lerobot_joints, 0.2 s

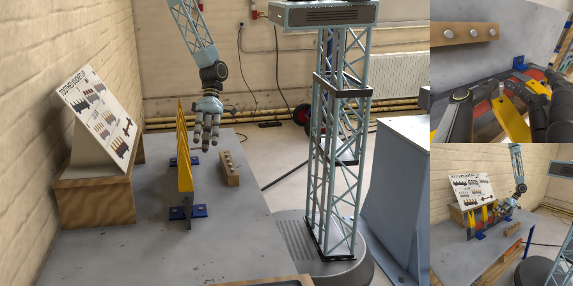R joints -10 73 4 129 -39 -46 -45, 451 249 147, 16 56 -82, -4 83 56, 8, tips 0 -17 175, 30 95 176, 0 15 177, -30 98 175. Torso joints 830. Camera 425 1503 660, -1 -93 -37, -100 2 -4
{"j1.pos": -10.2, "j2.pos": 72.8, "j3.pos": 4.2, "j4.pos": 129.0, "j5.pos": -39.1, "j6.pos": -46.2, "j7.pos": -45.1, "grip.pos": 5, "thumb_x.pos": 0.0, "thumb_y.pos": -16.7, "thumb_z.pos": 175.0, "index_x.pos": 30.3, "index_y.pos": 95.1, "index_z.pos": 175.8, "middle_x.pos": 0.0, "middle_y.pos": 14.6, "middle_z.pos": 177.3, "ring_x.pos": -30.3, "ring_y.pos": 98.3, "ring_z.pos": 175.3, "t1.pos": 829.9}

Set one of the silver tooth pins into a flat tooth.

{"j1.pos": -10.0, "j2.pos": 72.7, "j3.pos": 4.3, "j4.pos": 128.5, "j5.pos": -39.6, "j6.pos": -45.7, "j7.pos": -44.7, "grip.pos": 0, "thumb_x.pos": 0.0, "thumb_y.pos": 0.3, "thumb_z.pos": 167.7, "index_x.pos": 30.3, "index_y.pos": 94.9, "index_z.pos": 175.9, "middle_x.pos": 0.0, "middle_y.pos": -11.7, "middle_z.pos": 164.3, "ring_x.pos": -30.3, "ring_y.pos": 98.5, "ring_z.pos": 175.2, "t1.pos": 829.9}
